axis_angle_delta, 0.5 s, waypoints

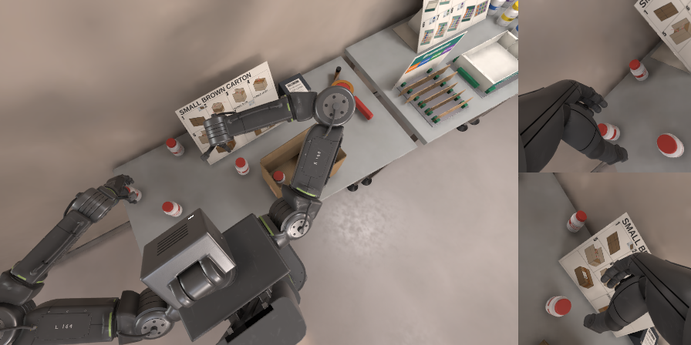R 411 -177 303, -18 -15 -97, 97 14 -21, 50, tips 13 8 105, 18 70 105, 3 71 105, -11 71 102, -23 72 92. L 444 162 303, -7 2 -100, -98 18 7, 62, tips 12 -2 105, 17 -76 106, 4 -76 106, -10 -77 102, -23 -77 91. Base. Camera 11 -129 1061, 31 -12 -95, -55 -83 -8

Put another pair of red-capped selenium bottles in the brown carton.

right position: 12.6 9.0 0.9; rotation: 0.41 -0.22 0.89 11.2; gripper: 6.2; thumb: 0.0 -0.6 0.0; index: 0.0 0.6 0.0; middle: 0.0 0.6 0.0; ring: 0.0 0.6 0.0; little: 0.0 0.6 -0.1
left position: 7.2 5.4 0.5; rotation: -0.05 -0.02 -1.00 2.4; gripper: 6.2; index: 0.0 0.0 0.0; ring: 0.0 0.0 0.0; little: 0.0 -0.1 0.0
base: 0.0 0.0 0.0
